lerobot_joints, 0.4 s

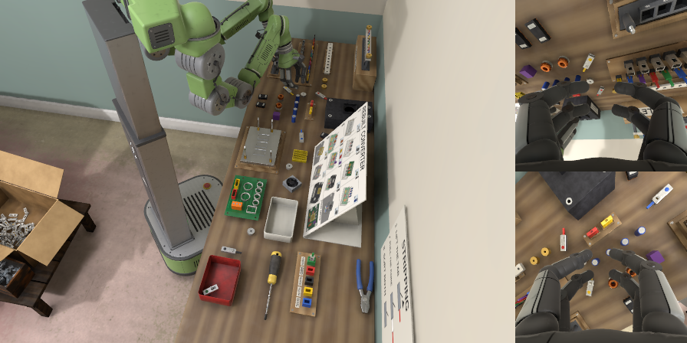R joints -25 6 43 74 46 -161 -110, 534 -86 960, 21 -32 -92, -96 -27 -12, 23, tips 18 -20 147, 18 20 147, -18 20 147, -18 -20 146. L joints -5 -11 76 51 64 -122 -95, 567 66 982, 24 -39 -89, 85 52 0, 32, tips 18 24 131, 18 -23 131, -18 -24 131, -18 24 130. Torso joints 723. Base. Camera -272 -1143 1990, 32 54 -78, 86 -50 0
{"right_j1.pos": -25.5, "right_j2.pos": 6.0, "right_j3.pos": 42.7, "right_j4.pos": 74.3, "right_j5.pos": 46.4, "right_j6.pos": -161.2, "right_j7.pos": -110.1, "right_grip.pos": 19, "right_thumb_x.pos": 18.1, "right_thumb_y.pos": -19.8, "right_thumb_z.pos": 146.6, "right_index_x.pos": 18.4, "right_index_y.pos": 19.7, "right_index_z.pos": 146.9, "right_middle_x.pos": -18.4, "right_middle_y.pos": 19.9, "right_middle_z.pos": 147.0, "right_ring_x.pos": -18.4, "right_ring_y.pos": -20.0, "right_ring_z.pos": 146.2, "left_j1.pos": -4.7, "left_j2.pos": -10.8, "left_j3.pos": 75.6, "left_j4.pos": 51.3, "left_j5.pos": 63.8, "left_j6.pos": -121.7, "left_j7.pos": -95.2, "left_grip.pos": 25, "left_thumb_x.pos": 18.4, "left_thumb_y.pos": 24.2, "left_thumb_z.pos": 130.8, "left_index_x.pos": 18.4, "left_index_y.pos": -23.4, "left_index_z.pos": 130.8, "left_middle_x.pos": -18.4, "left_middle_y.pos": -23.7, "left_middle_z.pos": 130.7, "left_ring_x.pos": -18.4, "left_ring_y.pos": 23.7, "left_ring_z.pos": 130.3, "t1.pos": 723.1, "forward.pos": 0.0, "left.pos": 0.0, "turn_left.pos": 0.0}

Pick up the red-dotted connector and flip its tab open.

{"right_j1.pos": -14.3, "right_j2.pos": 28.9, "right_j3.pos": 30.0, "right_j4.pos": 53.9, "right_j5.pos": 47.9, "right_j6.pos": -142.5, "right_j7.pos": -126.6, "right_grip.pos": 18, "right_thumb_x.pos": 18.0, "right_thumb_y.pos": -19.8, "right_thumb_z.pos": 146.6, "right_index_x.pos": 18.4, "right_index_y.pos": 19.6, "right_index_z.pos": 147.0, "right_middle_x.pos": -18.4, "right_middle_y.pos": 19.8, "right_middle_z.pos": 147.0, "right_ring_x.pos": -18.4, "right_ring_y.pos": -19.6, "right_ring_z.pos": 146.1, "left_j1.pos": -4.7, "left_j2.pos": -10.6, "left_j3.pos": 74.3, "left_j4.pos": 52.2, "left_j5.pos": 63.7, "left_j6.pos": -121.5, "left_j7.pos": -95.3, "left_grip.pos": 25, "left_thumb_x.pos": 18.4, "left_thumb_y.pos": 24.2, "left_thumb_z.pos": 130.8, "left_index_x.pos": 18.4, "left_index_y.pos": -23.7, "left_index_z.pos": 130.9, "left_middle_x.pos": -18.4, "left_middle_y.pos": -23.6, "left_middle_z.pos": 130.7, "left_ring_x.pos": -18.4, "left_ring_y.pos": 23.2, "left_ring_z.pos": 129.9, "t1.pos": 727.0, "forward.pos": -0.1, "left.pos": 0.0, "turn_left.pos": 0.0}
